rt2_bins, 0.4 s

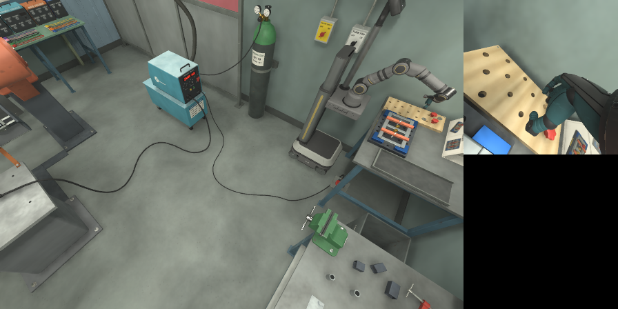R 499 102 318, 0 2 -100, -1 100 2, 28, tips 13 12 91, 13 67 92, 5 36 63. Base. Camera 87 -1642 1325, -36 43 -83, 78 62 -2

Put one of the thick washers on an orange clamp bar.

0 168 143 78 129 129 127 197 128 131 127 129 124 127 128 128 126 128 128 128
